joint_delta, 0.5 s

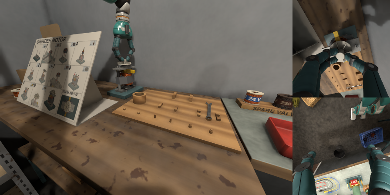R joints 79 111 -53 131 113 -88 -47, 304 -357 195, 0 0 -100, 0 100 0, 126, tips 0 -75 146, 12 74 147, -12 74 147. L joints 112 86 -108 68 -66 87 -7, 488 523 180, -4 -1 -100, 99 -12 -4, 16, tips 0 17 145, 12 -16 146, -12 -16 146. Torso joints 470. Base. Head 44 23. Camera 174 65 197, 66 65 -39, 70 -71 0

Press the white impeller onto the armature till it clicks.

R500501500500500500500500 L578497494461498583488560t500530500i500470500m500470500 B500500500
